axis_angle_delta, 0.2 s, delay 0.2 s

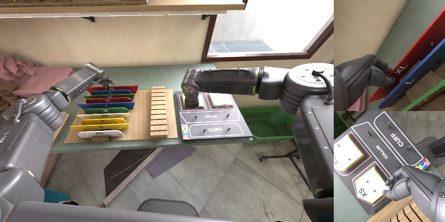R 601 -81 103, 78 10 -61, -56 -32 -77, 11, tips 13 28 104, 18 52 105, 4 51 105, -11 51 102, -24 53 92. L 697 415 61, -3 26 -97, -99 -14 0, 0, tips 13 -33 104, 19 -44 106, 7 -44 105, -9 -34 53, -18 -33 47. Base. Head 4 51. Camera 131 7 582, 62 5 -78, 8 -100 0

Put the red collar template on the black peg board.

right position: -1.0 1.3 4.8; rotation: 0.80 -0.28 -0.54 15.9; gripper: 4.0; thumb: 0.0 -1.8 0.0; index: 0.0 1.6 0.0; middle: 0.0 1.6 0.0; ring: 0.0 1.6 0.0; little: 0.0 1.6 0.0
left position: 0.0 -0.3 5.9; thumb: 0.2 -2.1 -0.9; index: -0.3 1.2 -0.5; middle: -0.2 1.0 -0.5; ring: 0.0 0.0 -0.3; little: 0.0 -0.1 -0.3
base: 0.0 0.0 0.0
head: 0.1 0.0
